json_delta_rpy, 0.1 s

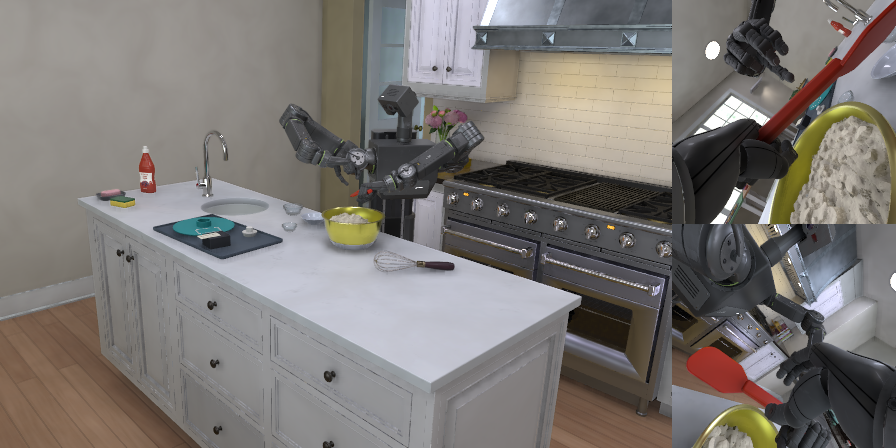R 310 -276 223, 18 48 -86, -8 88 47, 32, tips 13 17 105, 20 62 105, 5 61 105, -8 33 56, -18 32 50. L 414 -263 152, 17 -51 -84, 22 85 -47, 0, tips 29 -55 86, 17 -35 54, 5 -34 54, -9 -31 49, -19 -31 46. Base. Camera 2445 -728 711, -94 17 -29, 18 98 2

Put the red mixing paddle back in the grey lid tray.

{"right": {"grip": 0.39}, "left": {"position": {"x": -0.7, "y": 0.1, "z": -0.5}}}
